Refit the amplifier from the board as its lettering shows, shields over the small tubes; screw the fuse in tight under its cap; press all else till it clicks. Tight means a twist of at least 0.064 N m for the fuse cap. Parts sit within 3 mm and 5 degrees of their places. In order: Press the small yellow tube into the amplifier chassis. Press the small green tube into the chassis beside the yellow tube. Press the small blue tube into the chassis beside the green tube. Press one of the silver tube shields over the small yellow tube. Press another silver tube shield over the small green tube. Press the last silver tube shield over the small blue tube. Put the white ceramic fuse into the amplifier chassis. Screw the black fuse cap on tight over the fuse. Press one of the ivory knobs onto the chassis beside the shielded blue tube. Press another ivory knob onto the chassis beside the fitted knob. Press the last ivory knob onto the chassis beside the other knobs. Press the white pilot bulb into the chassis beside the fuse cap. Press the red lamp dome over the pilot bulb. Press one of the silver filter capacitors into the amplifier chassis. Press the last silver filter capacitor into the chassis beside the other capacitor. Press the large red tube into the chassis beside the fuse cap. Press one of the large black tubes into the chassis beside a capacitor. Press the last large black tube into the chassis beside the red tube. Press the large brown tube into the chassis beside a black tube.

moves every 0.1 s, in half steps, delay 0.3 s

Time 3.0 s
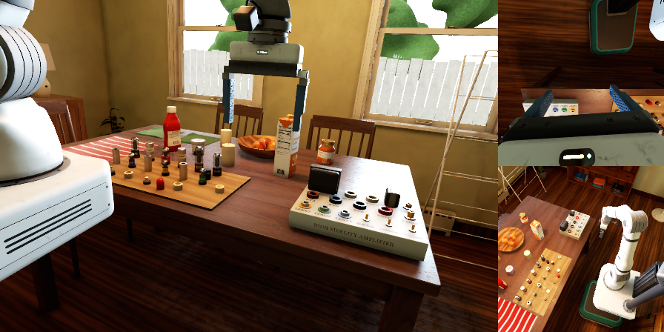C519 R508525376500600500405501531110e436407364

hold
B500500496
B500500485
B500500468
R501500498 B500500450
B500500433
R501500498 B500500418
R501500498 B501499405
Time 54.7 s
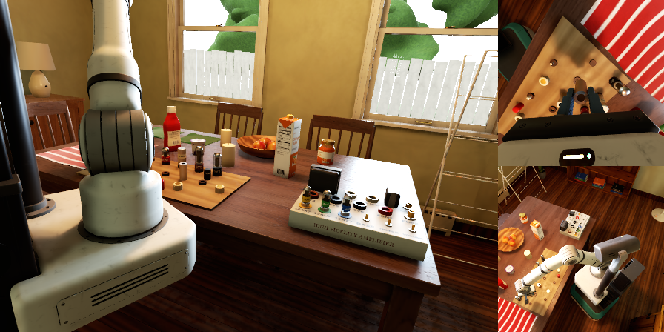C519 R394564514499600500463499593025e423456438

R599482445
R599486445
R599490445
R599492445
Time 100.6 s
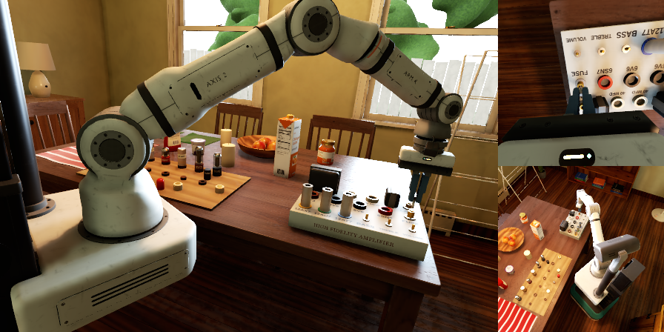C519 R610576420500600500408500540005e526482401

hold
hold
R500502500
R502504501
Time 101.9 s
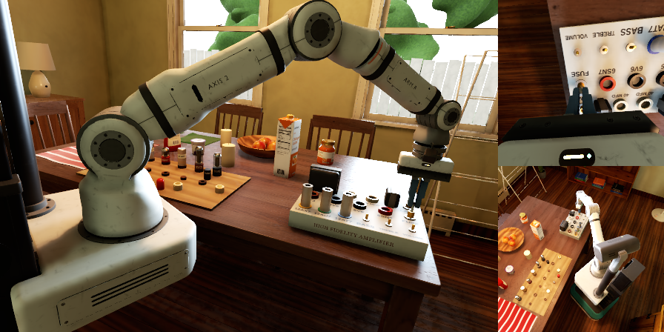C519 R611579420500600500408500540005e527484401

R500506500
R500512500
R500514500
R498512499
R498508499
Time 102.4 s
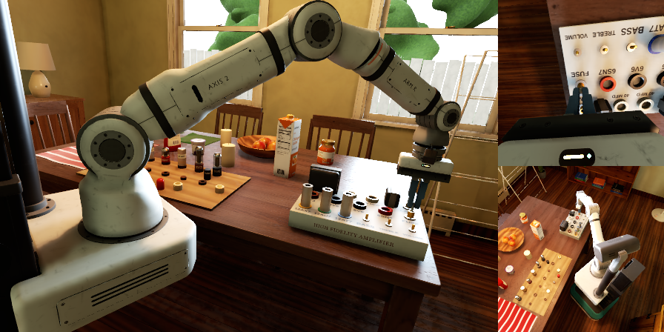C519 R611580420500600500408500540005e527485401

R500504500
hold
R500506500
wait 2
R500506500502500501512
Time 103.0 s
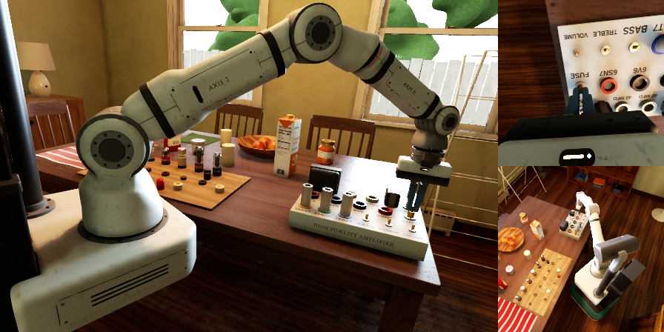C519 R611582420500600500408500540005e528485401

hold
hold
hold
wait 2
R500476500
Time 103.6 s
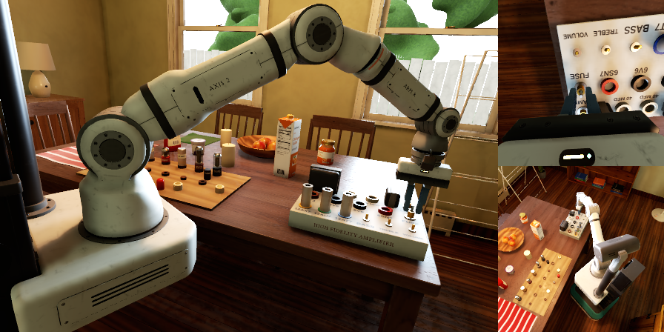C519 R611582420500600501408500540017e528486401

R498452501500500500524
R481436510500498500500
R458438520
R433450534498496499500
R414466544498494499500
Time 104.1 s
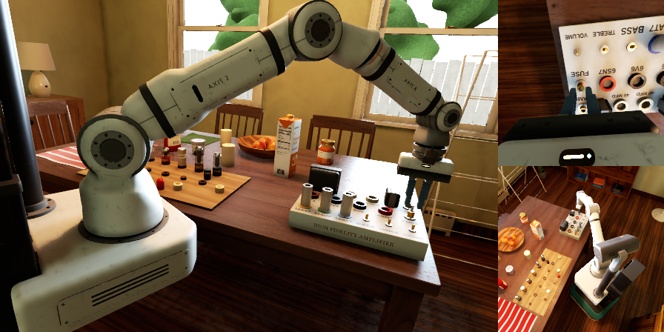C519 R610576421500600501408500540021e525481401

R406480550499490502500
R404490551499490502500
R404496551500490500500
R402498551500490500500
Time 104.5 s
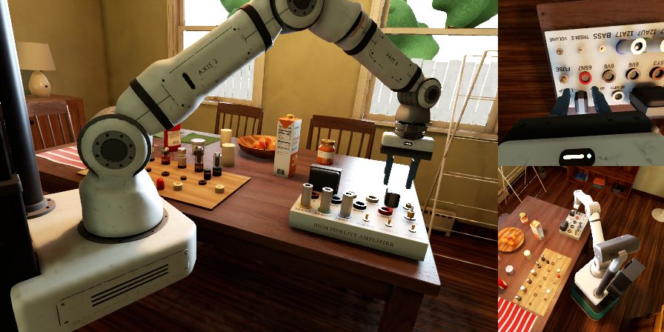C519 R595567429501600500407501536041e513467404

R403498549501490502500
R403500549501488502500
R404500550499488502500
R404498551500488500500
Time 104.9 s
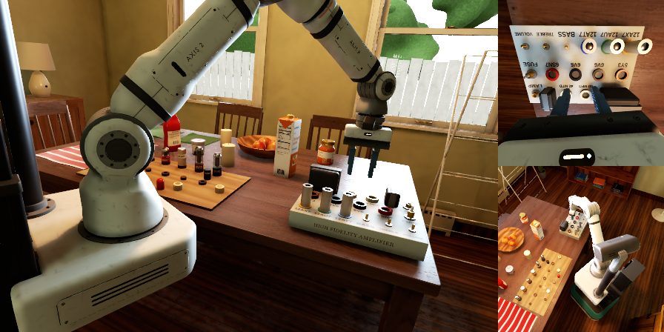C519 R574566440501600500404501529041e500458408

R404498551500488500500
R402498551499488502500
R403500549499486502500
R404500550500486500500
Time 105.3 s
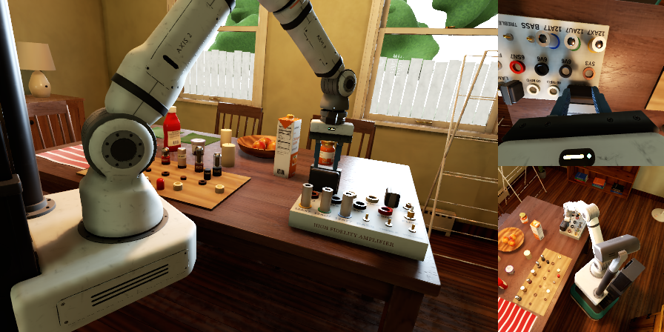C519 R554566451501600500402501521041e489452411

R402500551502488501500
R402500551501488502500
R404502550499488502500
R404504551500488500500
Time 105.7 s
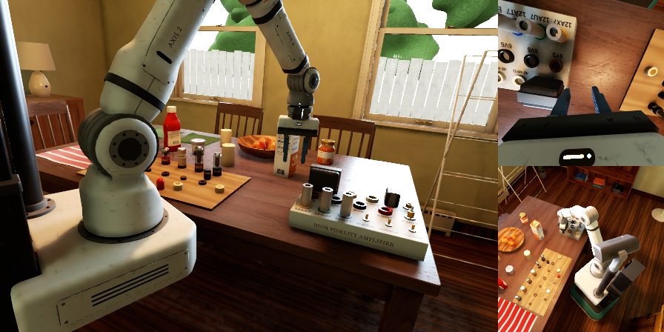C519 R533566462501600500401501511041e478448414

R404504551502488501500
R404506550501488502500
R404508550499490502500
R404512551499490502500
